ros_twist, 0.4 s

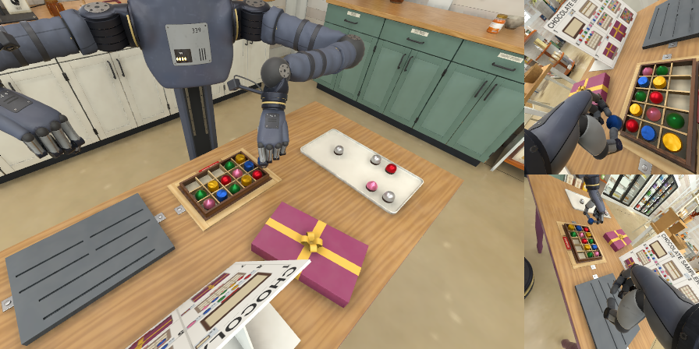R 501 -299 179, 0 0 -100, 50 87 0, 0, tips 17 35 107, 18 58 108, 7 43 74, -10 40 66, -21 39 60. L 515 116 63, 0 0 -100, -93 36 0, 13, tips 17 -26 107, 17 -65 108, 6 -44 67, -10 -41 60, -22 -41 54. Base. Camera 966 -67 515, -64 26 -72, 33 94 4

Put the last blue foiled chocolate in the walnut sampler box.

right_twist: {linear: {x: 0.000, y: 0.000, z: 0.000}, angular: {x: 0.00, y: 0.00, z: 0.00}}
right_gripper: {position: 0.001}
right_thumb: {thumb_x: 0.000, thumb_y: 0.000, thumb_z: 0.000}
right_index: {index_x: 0.000, index_y: 0.000, index_z: 0.000}
right_middle: {middle_x: 0.000, middle_y: 0.000, middle_z: 0.000}
right_ring: {ring_x: 0.000, ring_y: 0.000, ring_z: 0.000}
right_little: {little_x: 0.000, little_y: 0.000, little_z: 0.000}
left_twist: {linear: {x: -0.090, y: -0.210, z: -0.016}, angular: {x: 0.00, y: 0.00, z: -0.04}}
left_gripper: {position: 0.009}
left_thumb: {thumb_x: 0.000, thumb_y: 0.000, thumb_z: 0.000}
left_index: {index_x: 0.000, index_y: 0.000, index_z: 0.000}
left_middle: {middle_x: 0.000, middle_y: 0.000, middle_z: 0.000}
left_ring: {ring_x: 0.000, ring_y: 0.000, ring_z: 0.000}
left_little: {little_x: 0.000, little_y: 0.000, little_z: 0.000}
cmd_vel: {linear: {x: 0.000, y: 0.000}, angular: {z: 0.000}}
